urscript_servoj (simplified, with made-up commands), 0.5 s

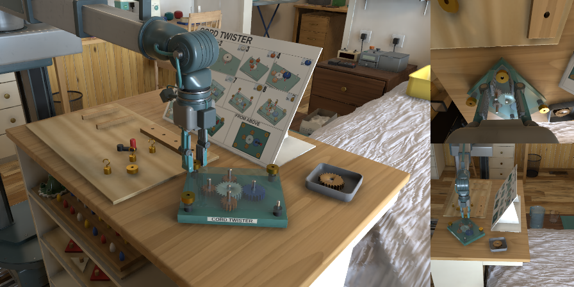R joints -5 85 178 178 0 -84 8, 861 67 60, 0 0 -100, 6 100 0, 25. Torso joints 675. Base. Camera 1342 -390 430, -61 66 -44, 73 69 2
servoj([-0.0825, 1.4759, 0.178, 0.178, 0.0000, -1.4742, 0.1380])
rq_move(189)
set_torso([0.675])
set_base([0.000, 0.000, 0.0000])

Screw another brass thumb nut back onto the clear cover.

servoj([-0.0831, 1.4747, 0.179, 0.179, -0.0019, -1.4737, 1.4439])
rq_move(205)
